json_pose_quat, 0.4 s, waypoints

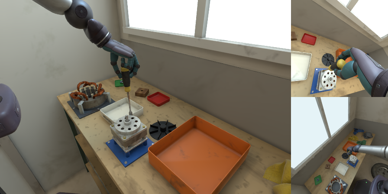R 506 -156 1123, -1 0 -100, 91 -41 -1, 23, tips 16 28 124, 24 67 125, 7 66 125, -10 42 56, -22 41 51. Base. Camera 221 -652 1360, 51 69 -51, 78 -62 -5
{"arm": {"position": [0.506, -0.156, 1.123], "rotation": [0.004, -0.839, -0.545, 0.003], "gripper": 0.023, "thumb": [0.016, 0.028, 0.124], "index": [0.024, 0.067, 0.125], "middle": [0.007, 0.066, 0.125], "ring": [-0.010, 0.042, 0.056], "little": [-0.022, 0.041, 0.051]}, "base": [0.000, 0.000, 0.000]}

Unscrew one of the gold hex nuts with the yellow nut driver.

{"arm": {"position": [0.507, -0.157, 1.123], "rotation": [0.002, -0.669, -0.743, 0.004], "gripper": 0.009, "thumb": [0.017, 0.045, 0.119], "index": [0.023, 0.059, 0.123], "middle": [0.006, 0.059, 0.123], "ring": [-0.010, 0.041, 0.057], "little": [-0.021, 0.041, 0.051]}}
